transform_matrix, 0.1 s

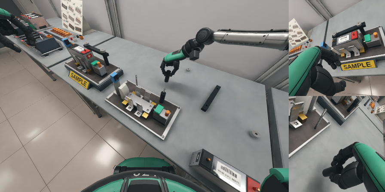R 560 -130 91, 0 -1 -100, 42 91 -1, 15, tips 15 31 124, 24 59 125, 6 62 125, -10 41 57, -21 40 52. L 494 437 274, 0 0 -100, -98 17 1, 36, tips 15 -21 124, 24 -72 125, 7 -72 126, -10 -40 66, -22 -39 59. Base. Head 0 45. Camera 136 0 435, 61 0 -79, 0 -100 0
right matrix: -0.907 0.422 0.000 0.560 0.422 0.906 -0.011 -0.130 -0.004 -0.010 -1.000 0.091; gripper: 0.015; thumb: 0.015 0.031 0.124; index: 0.024 0.059 0.125; middle: 0.006 0.062 0.125; ring: -0.010 0.041 0.057; little: -0.021 0.040 0.052
left matrix: -0.173 -0.985 -0.005 0.494 -0.985 0.173 0.003 0.437 -0.002 0.005 -1.000 0.274; gripper: 0.036; thumb: 0.015 -0.021 0.124; index: 0.024 -0.072 0.125; middle: 0.007 -0.072 0.126; ring: -0.010 -0.040 0.066; little: -0.022 -0.039 0.059
base: 0.000 0.000 0.000
head: 0.001 0.780

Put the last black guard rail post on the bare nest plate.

right matrix: -0.907 0.422 0.000 0.559 0.422 0.906 -0.011 -0.129 -0.004 -0.010 -1.000 0.093; gripper: 0.000; thumb: 0.016 0.047 0.119; index: 0.022 0.052 0.122; middle: 0.006 0.053 0.121; ring: -0.010 0.042 0.057
left matrix: -0.173 -0.985 -0.004 0.494 -0.985 0.173 0.003 0.437 -0.002 0.005 -1.000 0.274; gripper: 0.037; thumb: 0.016 -0.021 0.124; middle: 0.007 -0.073 0.126; little: -0.021 -0.039 0.059
